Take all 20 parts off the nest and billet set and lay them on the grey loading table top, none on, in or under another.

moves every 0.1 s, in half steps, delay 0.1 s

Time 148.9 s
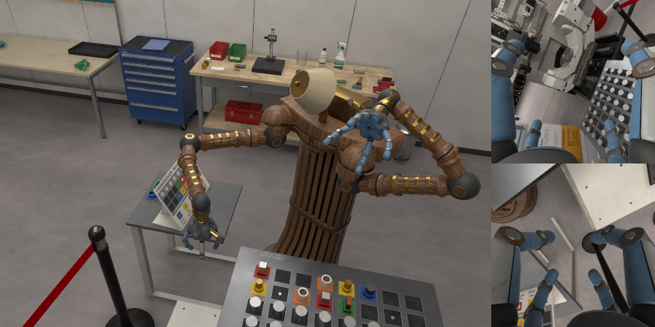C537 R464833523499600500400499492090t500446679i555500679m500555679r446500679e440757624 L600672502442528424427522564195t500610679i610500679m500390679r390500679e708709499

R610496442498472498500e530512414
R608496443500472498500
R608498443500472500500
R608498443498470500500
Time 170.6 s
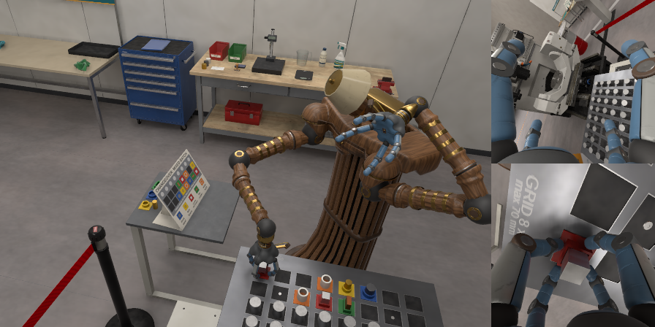C537 R532855511500600500444500417052t500466679i538500679m500538679r462500679e502770610 L607672503422528444449522583195t500610679i610500679m500390679r390500679e709708469

Rt500508496i491500496m500489495r509500496
R500498504t500516491i481500489m500479488r518500489
R500484504t500520489i476501485m500474484r523501486
R500464502t500520489i475500486m500473484r523500487
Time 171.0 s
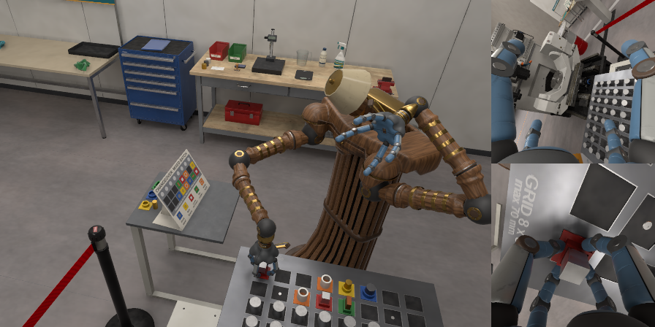C537 R532855511500600500445500417045t500469679i534500679m500534680r469500678e502770610 L607673503422528444449522583195t500610679i610500679m500390679r390500679e709708469

R500436502i474499486m501471484r524500486
R497416510i475498487r525501486
R476412537500508500500m503471485
R454426568500518500500e470470568
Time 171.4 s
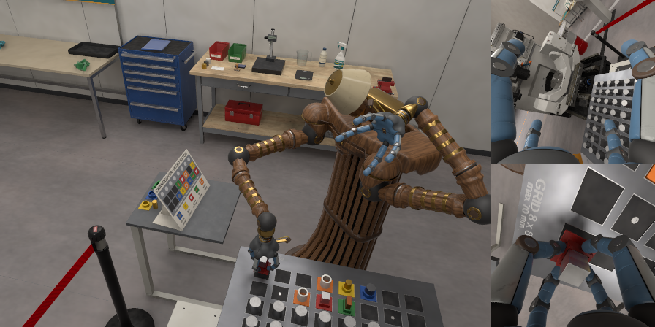C537 R531843511500600500445500417044t500470678i532501677m498534678r469499677e501763611 L607672502422528444449522583195t500610679i610500679m500390679r390500679e709708469

R434454591500526500500
R426478604502528498500
R424492608502530498500t500520490i475497487
R428500607502530500500
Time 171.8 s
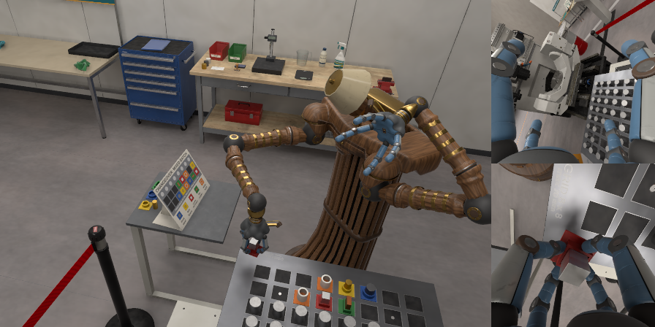C537 R518833529500600499431499427044t500470678i533501677m499534678r469499677e494758631 L606672503422528445449522583195t500610679i610500679m500390679r390500679e709708469

R433504609502530500500
R435504611500530500500
R442506616500530500500i475496487m504471485r524502487
R450510619502530500500
